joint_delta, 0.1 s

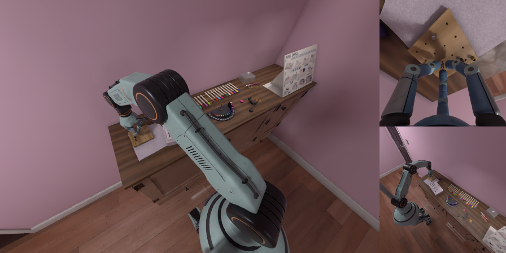R joints -20 45 71 -3 58 -90, 573 210 50, 0 0 -100, -37 93 -1, 12, tips 0 -14 147, 13 7 147, -12 7 147. Torso joints 290. Base. Head -31 52. Camera 36 171 645, 53 -32 -78, -52 -85 0

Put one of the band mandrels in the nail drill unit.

R500499501500500500494t500505500i495497500m505497500 B500500500
